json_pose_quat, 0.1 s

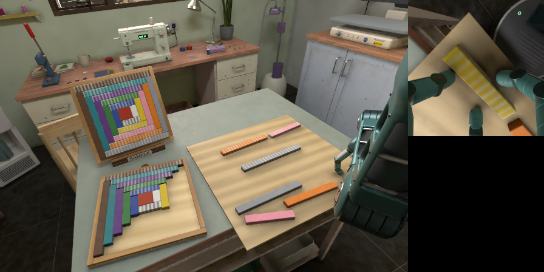R 162 -335 23, 0 0 -100, -2 100 0, 58, tips 0 -38 153, 32 19 152, -32 19 153. Base. Camera 73 330 583, 64 -48 -60, -64 -76 -7
{"arm": {"position": [0.162, -0.335, 0.023], "rotation": [0.001, -0.009, 1.000, -0.001], "gripper": 0.058, "thumb": [0.000, -0.038, 0.153], "index": [0.032, 0.019, 0.152], "middle": [-0.032, 0.019, 0.153]}, "base": [0.000, 0.000, 0.000]}

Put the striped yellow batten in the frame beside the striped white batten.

{"arm": {"position": [0.161, -0.335, 0.022], "gripper": 0.051, "thumb": [0.000, -0.032, 0.153], "index": [0.028, 0.016, 0.152], "middle": [-0.027, 0.016, 0.153]}}
